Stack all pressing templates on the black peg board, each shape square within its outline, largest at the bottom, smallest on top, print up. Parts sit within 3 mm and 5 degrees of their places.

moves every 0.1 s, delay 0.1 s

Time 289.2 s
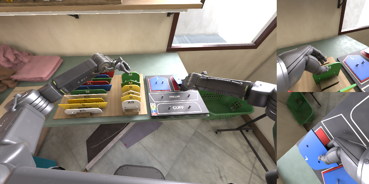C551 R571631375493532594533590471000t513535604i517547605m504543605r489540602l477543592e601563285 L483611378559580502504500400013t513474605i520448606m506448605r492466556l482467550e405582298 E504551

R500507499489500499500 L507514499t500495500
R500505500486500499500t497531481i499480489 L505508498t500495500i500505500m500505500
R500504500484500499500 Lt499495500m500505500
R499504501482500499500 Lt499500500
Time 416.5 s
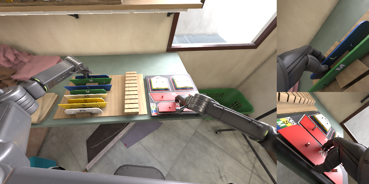C551 R556638332506600502493499600059t513504604i518575605m503575605r489572602l477571591e612587257 L407633391482598499504500400002t512470604i520455605m506455606r492466556l482467550e397574296 E504551

Rt500498500i500502500m500502500r500503500l500503500 Lt501490497i499504498m499505497r500500498l500500499
R500500499t500497500i500503500m500503500r500504500l500504500 Lt502482493i498507496m499508495l501500498
Rt500494500i500506500m500506500r500508500l501507499 L500498499t503480491i498508495m499510494r500500497
Ri500504500m500504500 L500491499t503480491i498509496m499511494l501500498
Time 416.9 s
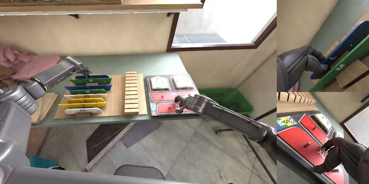C551 R556639332506600502493499600064t513501604i518578605m503578605r489576602l477575591e612587257 L407633391482598499504500400000t512468604i520456605m506456605r492466554l482467549e398574296 E504551

R500498499l500504499 L500482499r500500498l500500498
R501491499l499503499e502494503 L501469499t502481492r500500498
R501481499 L503460499r500500498l500500498
R500467499501500500500 L514455498500501499500
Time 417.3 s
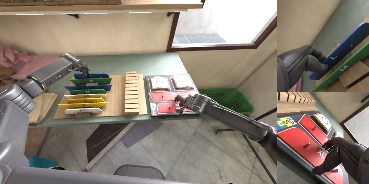C551 R557637332506600502493499600072t513497604i518581605m503581605r489582602l477581589e612586257 L408625391482598500504500400000t513468604i521456605m507457605r492467551l482467546e396571296 E504551

R498457500503499499500 L527455498500502497500r500500498l501499498
R495455504508497496500 L543460495500503493500
R493461507513496493500m500501500l500501500 L554466493501505489500
R490469509518494492500 L561471491501506486500r500499498l500500498
